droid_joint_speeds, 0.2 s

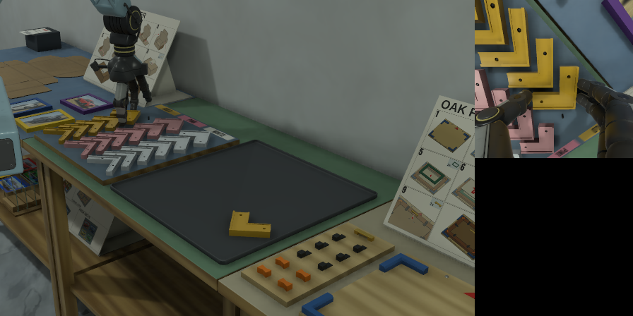R joints -59 56 -10 85 13 40 -16, 526 607 45, 0 1 -100, 52 86 1, 82, tips 0 -53 176, 30 51 178, 0 52 178, -30 117 163. Torso joints 562. Base. Camera 117 -1204 693, 36 85 -40, 92 -39 1

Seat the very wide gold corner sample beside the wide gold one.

[0.00, 0.02, 0.01, 0.00, 0.00, -0.02, 0.00, 0.56, 0.000, 0.000, 0.000, 0.000, 0.000, 0.000, 0.000, 0.000, 0.000, 0.000, 0.000, 0.000, 0.000, 0.000, 0.000, 0.00]
